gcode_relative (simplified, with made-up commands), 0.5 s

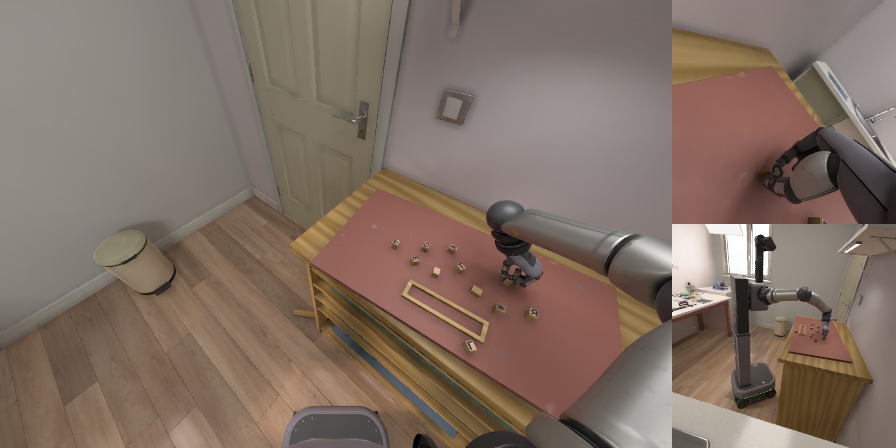R 430 -449 891, 0 0 -100, -60 -80 0, 5, tips 13 27 105, 13 51 105, 6 37 58, -8 34 52. Base. Head 0 48. Camera 129 -2 1431, 67 0 -74, 0 -100 0

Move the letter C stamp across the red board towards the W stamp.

G91 G1 X0.0 Y0.0 Z0.0 A0.0 B0.0 C0.0 S6.4
M100 (thumb) -0.7 -7.6 1.6
M100 (index) -1.0 7.6 1.4
M100 (middle) 0.1 -0.1 -0.3
M100 (ring) 0.0 -0.2 -0.5
